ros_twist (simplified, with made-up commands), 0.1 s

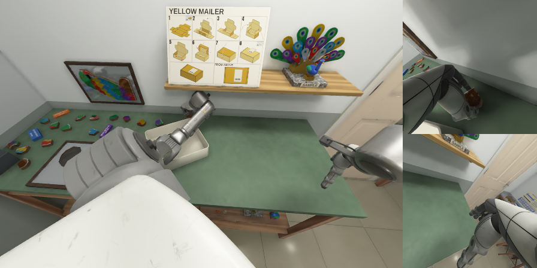R 562 -25 273, 0 0 -100, 100 0 0, 104, tips 9 -10 133, 25 112 135, 7 113 135, -11 113 131. L 544 700 45, 11 3 -99, 25 -97 0, 26, tips 14 -21 134, 16 -79 135, 7 -48 70, -11 -45 62. Base. Head 50 47. Camera 108 63 687, 44 52 -73, 77 -64 0

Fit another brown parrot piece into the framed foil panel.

right_twist: {linear: {x: 0.000, y: 0.000, z: 0.000}, angular: {x: 0.00, y: 0.00, z: 0.00}}
right_gripper: {position: 0.104}
right_thumb: {thumb_x: 0.000, thumb_y: 0.000, thumb_z: 0.000}
right_index: {index_x: 0.000, index_y: 0.000, index_z: 0.000}
right_middle: {middle_x: 0.000, middle_y: 0.000, middle_z: 0.000}
right_ring: {ring_x: 0.000, ring_y: 0.000, ring_z: 0.000}
left_twist: {linear: {x: 0.081, y: -0.160, z: 0.001}, angular: {x: -0.02, y: -0.02, z: -1.42}}
left_gripper: {position: 0.011}
left_thumb: {thumb_x: 0.000, thumb_y: 0.000, thumb_z: 0.000}
left_index: {index_x: 0.000, index_y: 0.000, index_z: 0.000}
left_middle: {middle_x: 0.000, middle_y: 0.000, middle_z: 0.000}
left_ring: {ring_x: 0.000, ring_y: 0.000, ring_z: 0.000}
cmd_vel: {linear: {x: 0.000, y: 0.000}, angular: {z: 0.00}}
head: {pan: 0.00, tilt: 0.00}
